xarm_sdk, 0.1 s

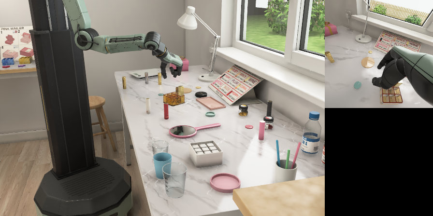R 364 413 129, -38 12 -92, 31 95 0, 20, tips 19 28 148, 20 84 150, 8 52 89, -14 48 79. Base. Camera 1695 -603 553, -76 55 -34, 59 80 -3
arm.set_servo_cartesian([363.7, 412.8, 128.6, -179.8, -23.6, 162.1])
arm.set_gripper_position(151)
arm.move_thumb(19.2, 28.4, 148.5)
arm.move_index(19.9, 83.5, 150.4)
arm.move_middle(8.4, 52.3, 89.3)
arm.move_ring(-13.7, 48.1, 79.5)
base.move(0.0, 0.0, 0.0)

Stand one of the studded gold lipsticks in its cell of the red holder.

arm.set_servo_cartesian([319.2, 409.9, 127.6, -180.1, -24.7, 155.2])
arm.move_thumb(19.2, 28.2, 148.5)
arm.move_index(19.8, 83.3, 150.3)
arm.move_middle(8.3, 52.5, 89.6)
arm.move_ring(-13.8, 48.5, 78.9)
base.move(0.1, 0.0, 0.0)
